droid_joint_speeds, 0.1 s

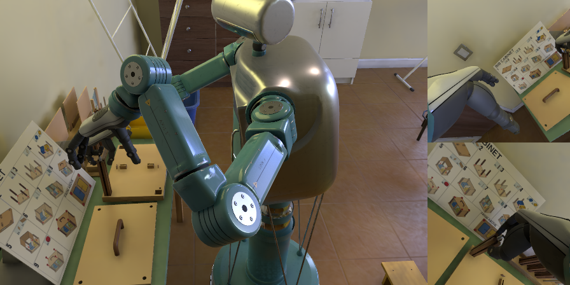R joints 70 2 -63 87 21 -93 63, 572 37 898, 3 2 -100, 100 1 3, 18, tips 15 24 124, 15 71 125, 6 43 73. L joints 86 68 -31 119 80 -107 41, 449 347 1139, 0 0 -100, -100 0 0, 96, tips 15 12 123, 21 -106 124, 4 -106 125. Torso joints 249. Base. Camera 246 951 1597, -2 -82 -57, -100 3 -1

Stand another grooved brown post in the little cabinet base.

[0.04, -0.01, 0.04, 0.02, 0.03, -0.06, -0.02, 0.81, 0.000, 0.000, 0.000, 0.000, 0.000, 0.000, 0.000, 0.000, 0.000, 0.00, 0.00, 0.00, 0.00, 0.00, 0.00, 0.00, 0.00, 0.000, 0.000, 0.000, 0.000, 0.000, 0.000, 0.000, 0.000, 0.000, 0.000, 0.000, 0.000, 0.00]
